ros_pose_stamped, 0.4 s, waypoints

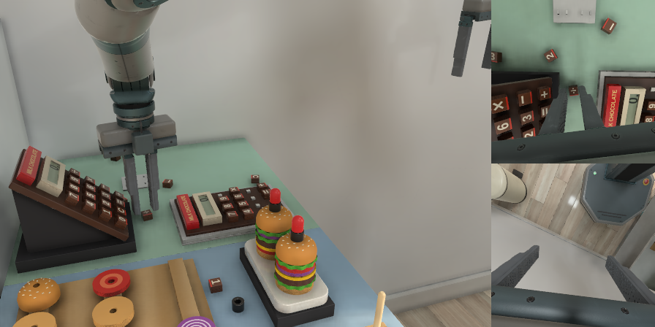R 317 -307 201, 0 0 -100, 0 100 0, 128. L 446 541 31, 0 0 -100, -15 -99 0, 23. Base. Camera -257 807 460, 74 -52 -43, -58 -81 0
right_pose: {position: {x: 0.3172, y: -0.3066, z: 0.2008}, orientation: {x: 0.000, y: -1.000, z: 0.001, w: 0.001}}
right_gripper: {position: 0.1280}
left_pose: {position: {x: 0.4457, y: 0.5408, z: 0.0306}, orientation: {x: -0.997, y: 0.074, z: -0.002, w: 0.001}}
left_gripper: {position: 0.0231}
base: {forward: 0.0000, left: 0.0000, turn_left: 0.000}

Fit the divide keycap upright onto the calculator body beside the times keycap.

right_pose: {position: {x: 0.3170, y: -0.3065, z: 0.2008}, orientation: {x: 0.000, y: -1.000, z: 0.000, w: 0.000}}
left_pose: {position: {x: 0.4455, y: 0.5401, z: 0.0202}, orientation: {x: -0.997, y: 0.079, z: -0.001, w: 0.001}}
base: {forward: -0.0001, left: 0.0000, turn_left: 0.000}
